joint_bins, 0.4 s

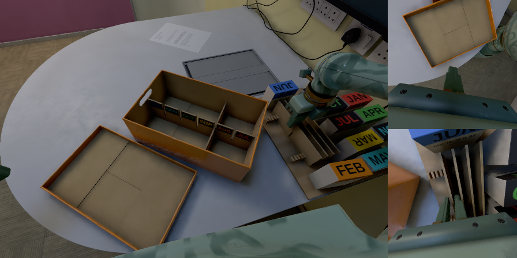R joints 59 76 -65 111 104 -94 58, 416 -401 74, 0 0 -100, 9 -100 0, 13. L joints 97 88 -82 131 140 -106 4, 339 325 224, -8 -24 -97, -95 -27 14, 0. Torso joints 273. Base. Head -11 57. Camera 161 -14 544, 53 -11 -84, -20 -98 0

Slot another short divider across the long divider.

128 127 128 127 128 128 128 0 128 128 128 128 128 128 128 0 128 128 128 128 128 128
